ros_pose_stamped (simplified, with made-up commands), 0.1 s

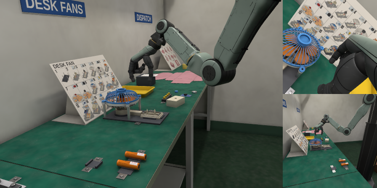R 597 -234 956, 0 0 -100, 99 14 0, 42, tips 20 13 149, 20 97 150, 8 52 90, -13 49 79. Base. Camera 180 750 1156, 38 -89 -25, -92 -38 -6
pose: {position: {x: 0.5968, y: -0.2339, z: 0.9561}, orientation: {x: -0.655, y: -0.756, z: -0.001, w: 0.001}}
gripper: {position: 0.0421}
thumb: {thumb_x: 0.0196, thumb_y: 0.0134, thumb_z: 0.1488}
index: {index_x: 0.0196, index_y: 0.0966, index_z: 0.1502}
middle: {middle_x: 0.0083, middle_y: 0.0524, middle_z: 0.0899}
ring: {ring_x: -0.0134, ring_y: 0.0486, ring_z: 0.0792}
base: {forward: 0.0000, left: 0.0000, turn_left: 0.000}

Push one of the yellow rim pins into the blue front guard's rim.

pose: {position: {x: 0.5742, y: -0.2795, z: 0.9435}, orientation: {x: -0.671, y: -0.741, z: 0.001, w: 0.001}}
gripper: {position: 0.0289}
thumb: {thumb_x: 0.0196, thumb_y: 0.0233, thumb_z: 0.1488}
index: {index_x: 0.0196, index_y: 0.0867, index_z: 0.1502}
middle: {middle_x: 0.0083, middle_y: 0.0524, middle_z: 0.0898}
ring: {ring_x: -0.0134, ring_y: 0.0490, ring_z: 0.0786}
